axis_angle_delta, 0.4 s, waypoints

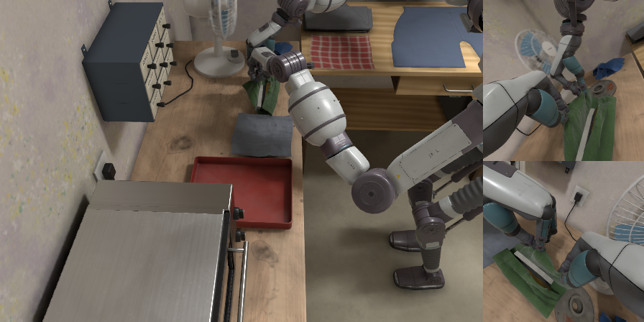R 745 -264 908, 0 15 -99, 98 19 3, 0, tips 17 49 153, 26 62 154, 6 62 155. L 751 -173 932, 30 -28 -91, -48 78 -40, 0, tips 19 -48 153, 28 -63 155, 6 -59 154. Base. Camera 677 1075 1855, 8 -67 -74, -100 -7 -4

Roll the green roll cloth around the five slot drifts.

right position: -0.2 0.1 0.8; rotation: 0.67 0.23 0.71 0.7; thumb: 0.7 2.5 -0.9; index: 0.2 -1.7 -0.7; middle: 0.1 -0.9 -0.5
left position: -0.3 0.0 0.7; thumb: 0.5 -2.5 -1.0; index: 0.0 1.9 -0.8; middle: 0.1 0.6 -0.3
base: 0.0 0.0 0.0
